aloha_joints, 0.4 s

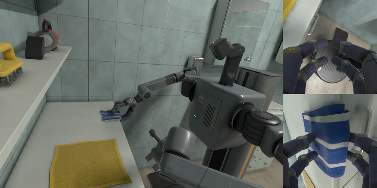R joints 83 129 -105 131 -107 21 9, 473 -472 861, 77 0 -64, -64 1 -77, 58, tips 22 -39 176, 22 39 177, -22 39 176, -22 -39 176. L joints 83 82 -88 127 -58 66 -117, 396 91 958, -14 -63 -77, -87 -30 40, 8, tips 22 14 176, 22 -14 176, -22 -13 176, -22 13 176. Torso joints 553. Camera 690 588 1445, -32 -88 -35, -95 30 11
[1.440, 1.425, -1.545, 2.222, -1.018, 1.155, -2.045, 0.05, 0.022, 0.014, 0.176, 0.022, -0.014, 0.176, -0.022, -0.013, 0.176, -0.022, 0.013, 0.176, 1.444, 2.245, -1.835, 2.281, -1.875, 0.369, 0.156, 0.38, 0.022, -0.039, 0.176, 0.022, 0.039, 0.177, -0.022, 0.039, 0.176, -0.022, -0.039, 0.176, 0.553]

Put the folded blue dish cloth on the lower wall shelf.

[1.440, 1.426, -1.545, 2.222, -1.017, 1.155, -2.046, 0.06, 0.022, 0.014, 0.176, 0.022, -0.014, 0.176, -0.022, -0.014, 0.176, -0.022, 0.014, 0.176, 1.436, 2.261, -1.819, 2.293, -1.853, 0.374, 0.139, 0.23, 0.022, -0.026, 0.176, 0.022, 0.026, 0.177, -0.022, 0.026, 0.176, -0.022, -0.027, 0.176, 0.553]
